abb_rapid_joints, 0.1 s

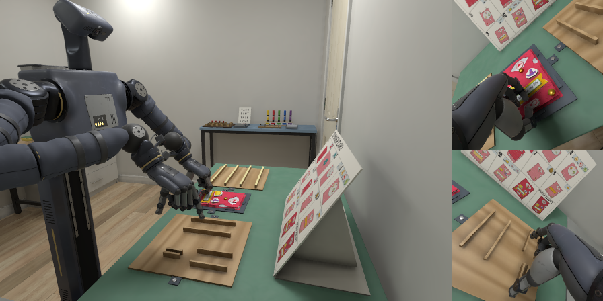R joints 62 54 -75 126 38 -78 68, 487 -174 92, 0 0 -100, 100 7 0, 72, tips 15 -12 123, 15 105 124, 6 44 74, -10 40 66, -21 39 60. L joints 24 35 -57 130 6 -95 66, 412 116 11, 0 1 -100, -100 -5 0, 4, tips 18 -33 106, 19 -61 107, 7 -44 68, -10 -42 59, -22 -40 54. Torso joints 677. Camera 798 -727 412, -31 92 -24, 95 31 -2
T_ROB_R: MoveAbsJ [61.5,53.8,-74.6,126.0,38.1,-78.1,67.9], vmax, fine, tool0;
T_ROB_R: g_MoveTo 72.0;
T_ROB_R: Set_thumb [15.1,-12.5,122.9];
T_ROB_R: Set_index [15.0,105.1,123.8];
T_ROB_R: Set_middle [6.1,44.0,74.0];
T_ROB_R: Set_ring [-9.9,40.4,65.9];
T_ROB_R: Set_little [-21.0,38.7,59.7];
T_ROB_L: MoveAbsJ [24.2,35.3,-56.7,130.4,6.1,-95.4,65.8], vmax, fine, tool0;
T_ROB_L: g_MoveTo 4.3;
T_ROB_L: Set_thumb [17.9,-33.0,106.3];
T_ROB_L: Set_index [18.7,-61.0,107.3];
T_ROB_L: Set_middle [6.6,-43.5,68.0];
T_ROB_L: Set_ring [-10.0,-42.0,59.3];
T_ROB_L: Set_little [-22.2,-40.5,53.9];
Set_torso [676.6];

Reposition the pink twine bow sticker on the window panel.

T_ROB_R: Set_thumb [15.1,-12.5,123.1];
T_ROB_R: Set_index [15.0,105.3,123.8];
T_ROB_R: Set_middle [6.7,43.4,73.8];
T_ROB_R: Set_little [-20.7,38.6,59.7];
T_ROB_L: MoveAbsJ [24.9,38.9,-56.7,131.0,10.8,-88.5,59.9], vmax, fine, tool0;
T_ROB_L: g_MoveTo 1.2;
T_ROB_L: Set_thumb [17.9,-34.5,105.8];
T_ROB_L: Set_index [18.6,-59.5,107.3];
T_ROB_L: Set_middle [6.6,-43.9,74.0];
T_ROB_L: Set_ring [-10.1,-40.0,66.0];
T_ROB_L: Set_little [-21.1,-39.2,59.5];
